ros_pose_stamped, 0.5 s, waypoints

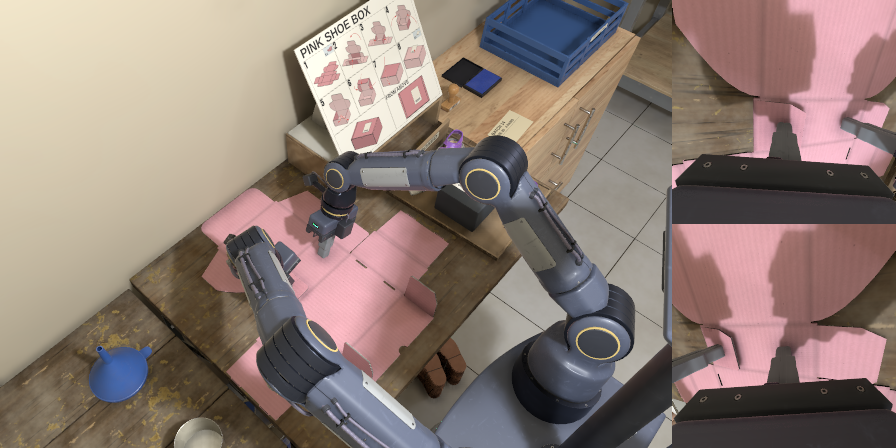R 597 -54 18, 0 30 -95, 0 -95 -30, 0. L 596 67 21, 0 -31 -95, 0 -95 31, 0. Base. Camera 81 467 1124, 40 -43 -81, -73 -68 0
right_pose: {position: {x: 0.5974, y: -0.0539, z: 0.0176}, orientation: {x: -0.988, y: 0.001, z: -0.001, w: 0.151}}
right_gripper: {position: 0.0000}
left_pose: {position: {x: 0.5960, y: 0.0668, z: 0.0207}, orientation: {x: 0.988, y: 0.001, z: 0.001, w: 0.155}}
left_gripper: {position: 0.0000}
base: {forward: 0.0000, left: 0.0000, turn_left: 0.000}

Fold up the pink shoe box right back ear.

right_pose: {position: {x: 0.5970, y: -0.1645, z: 0.0259}, orientation: {x: -1.000, y: 0.001, z: -0.001, w: -0.025}}
right_gripper: {position: 0.0002}
left_pose: {position: {x: 0.5952, y: 0.0651, z: 0.0147}, orientation: {x: 0.988, y: 0.000, z: 0.001, w: 0.154}}
left_gripper: {position: 0.0002}
base: {forward: 0.0000, left: 0.0001, turn_left: 0.000}
